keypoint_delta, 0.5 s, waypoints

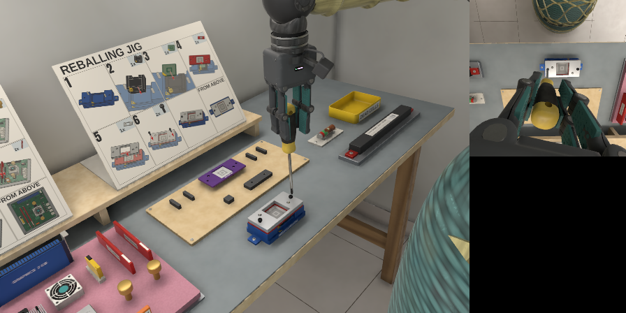R 75 353 670, -1 100 0, -89 -1 -46, 31. Camera 570, -5 53 85, 100 9 0

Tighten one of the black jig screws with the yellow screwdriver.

R501500502457501517542501479
